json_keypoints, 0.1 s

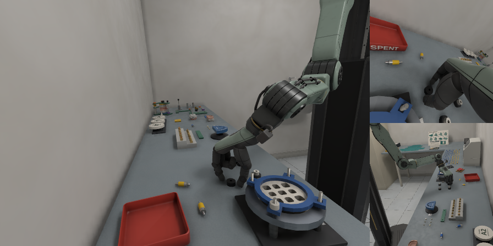R 615 9 20, 0 0 -100, 37 -93 0, 22, tips 19 27 149, 20 85 150, 8 51 86, -13 48 77. Camera 929 355 317, -44 -86 -25, -88 48 -8
{"arm": {"points": [614.9, 8.8, 139.9, 607.2, 28.3, 19.9, 622.6, -10.3, 19.8], "thumb": [19.4, 27.3, 148.6], "index": [19.9, 84.5, 150.3], "middle": [7.9, 51.4, 86.2], "ring": [-13.4, 48.2, 77.0]}}

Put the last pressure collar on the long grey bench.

{"arm": {"points": [615.0, 8.8, 140.3, 607.4, 27.9, 20.4, 622.5, -10.0, 20.3], "thumb": [19.5, 27.9, 148.6], "index": [19.8, 83.9, 150.2], "middle": [7.9, 52.0, 88.8], "ring": [-13.5, 48.2, 78.5]}}
